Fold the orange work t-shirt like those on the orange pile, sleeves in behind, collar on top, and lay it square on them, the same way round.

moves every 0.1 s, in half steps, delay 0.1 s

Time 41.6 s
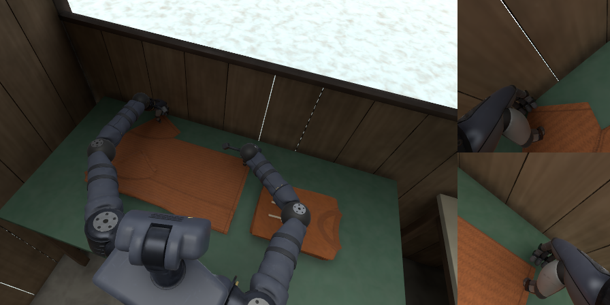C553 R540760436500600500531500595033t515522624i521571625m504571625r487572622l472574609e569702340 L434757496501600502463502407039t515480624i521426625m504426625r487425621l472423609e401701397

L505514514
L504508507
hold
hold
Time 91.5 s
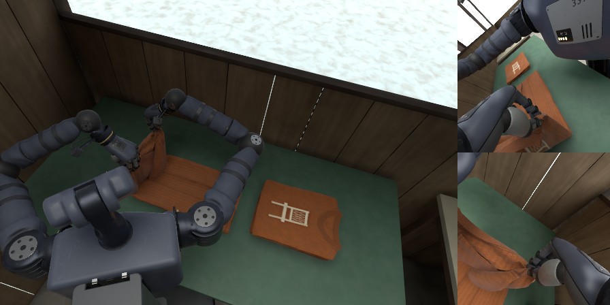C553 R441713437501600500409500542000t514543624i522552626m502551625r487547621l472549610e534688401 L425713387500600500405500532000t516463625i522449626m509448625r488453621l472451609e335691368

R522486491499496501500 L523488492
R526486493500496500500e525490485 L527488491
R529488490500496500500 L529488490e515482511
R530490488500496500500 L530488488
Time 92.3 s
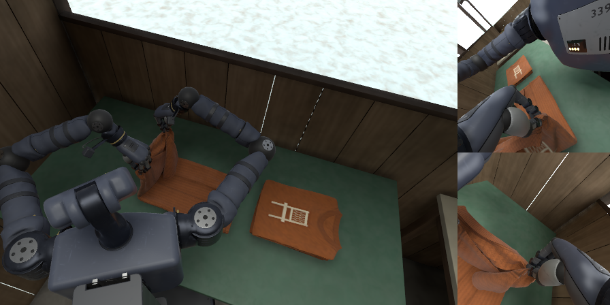C553 R454708433500600501406500535000t514544624i522552626m502551625r487547621l472549610e546687394 L438708383500600499405500533000t516463625i522449626m509448625r488453621l472451609e345685375

R542504486500496500500 L540506485
R543508485499494499500 L543508485
R543512485499494499500 L545510483
R545514483499496501500 L545514483500502500500
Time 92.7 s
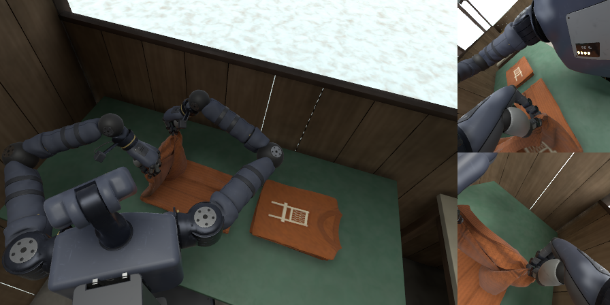C553 R462709430501600501405500532000t514544624i522552626m502551625r487547621l472549610e551688390 L446709380500600499405500533000t516463625i522449626m509448625r488453621l472451609e350685378

R546514485500496500500 L545516483
R546516485500494500500 L545518483
R543518485500494500500 L545520483e532492511
R543524485500496500500 L543524485e535496511
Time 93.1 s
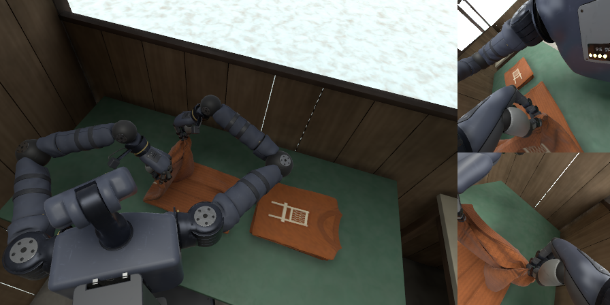C553 R472712427500600501404500528000t514544624i522552626m502551625r487547621l472549610e558690382 L456713377500600499406500534000t516463625i522449626m509448625r488453621l472451609e358685381

R543528485500496500500 L543526485
R543530485500494500500 L542530483
R542532486500494500500 L540534485
R540534485499496499500 L539536486
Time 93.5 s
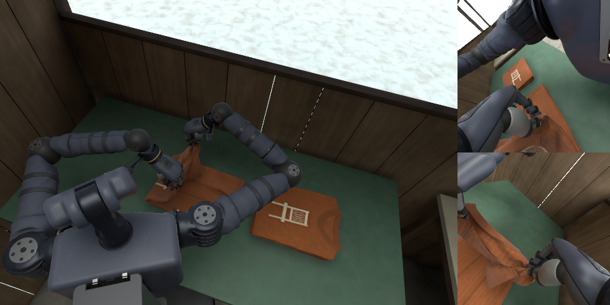C553 R481718423500600501403500525000t514544624i522552626m502551625r487547621l472549610e565692373 L465718373500600499406500533000t516463625i522449626m509448625r488453621l472451609e366685384

R540536485499496499500 L539536486
R539536486500496500500 L539536486
R539536486500496500500 L539534486
R537536487500496500500 L536536486e534496504
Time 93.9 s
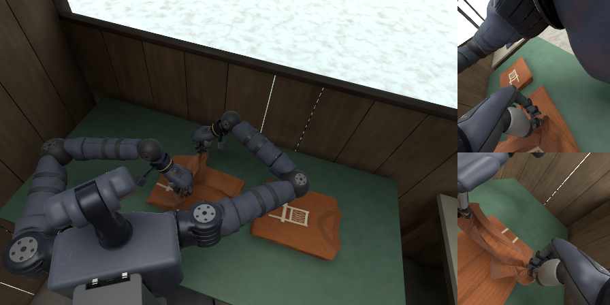C553 R490726420500600500402500521000t514544624i522552626m502551625r487547621l472549610e570692364 L474726370500600499406500533000t516463625i522449626m509448625r488453621l472451609e374689385

R536536489500496500500 L536536486501500499500e531496504
R533536489500496500500 L533536486e535506503
R533538489500496500500 L532536487e532512503
R530536488500496500500 L532536490
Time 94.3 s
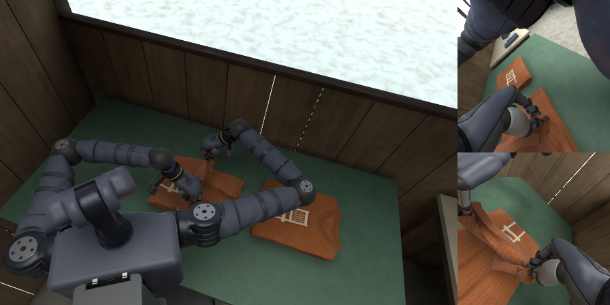C553 R498734418500600501402500518000t514544624i522552626m502551625r487547621l472549610e574691356 L482734367500600500406500534000t516463625i522449626m509448625r488453621l472451609e381689386

R530534488500496500500 L530534491
R529534490 L527534488500502500500
R529534490500498500500 L527534488
R527534491499496499500 L526532490
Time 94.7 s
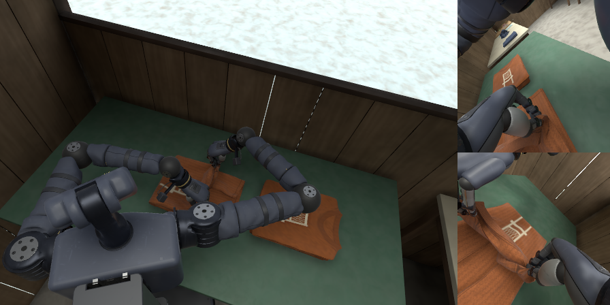C553 R505742415500600501401500516000t514544624i522552626m502551625r487547621l472549610e576691351 L488742365500600500406500534000t516463625i522449626m509448625r488453621l472451609e388693386

R524530491 L524530491e524528497
R524528491500498500500 L523528492500500497500e521548494
R523526492500496497500 L520526492499500496500e514556492
R520524492 L519524491499500496500e512546492
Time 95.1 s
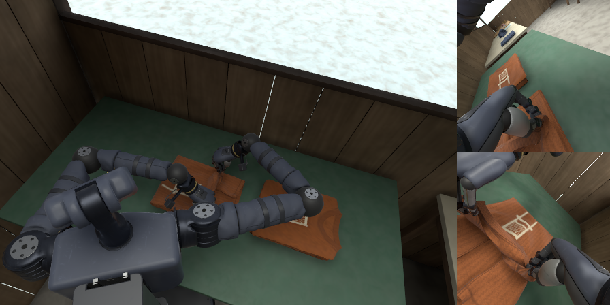C553 R511749413500600500401500514000t514544624i522552626m502551625r487547621l472549610e577690347 L494749363500600499406500534000t516463625i522449626m509448625r488453621l472451609e394700385

R517524492499498496500 L519522494499500493500e510544491
R517522492499498496500 L517522495499500493500e506544489
R516520494500498494500 L514520495499500493500e503542489
R514518495 L513518493497500494500
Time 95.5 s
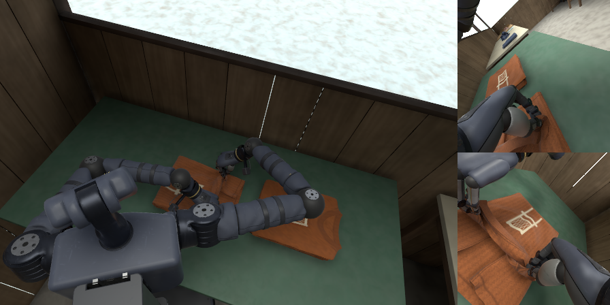C553 R515754412503600500401503511000t514544624i522552626m502551625r487547621l472549610e577689346 L498754362504600498406505534000t516463625i522449626m509448625r488453621l472451609e396710383

R513516493499498496500 L512516495497500494500
R512514495 L510514496499500496500
R509512498500498497500 L507512496499500496500e500526492
R506508500 L504508499e500524492
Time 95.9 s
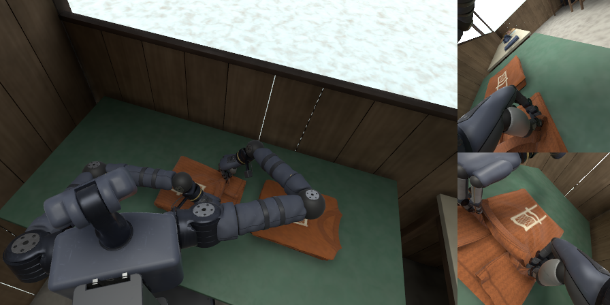C553 R518758410506600499401506510000t514544624i522552626m502551625r487547621l472549610e577689345 L501758360508600497407509534000t516463625i522449626m509448625r488453621l472451609e397715382

hold
R500500500 L500500500
hold
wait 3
R500500503 L500500503 B499500500
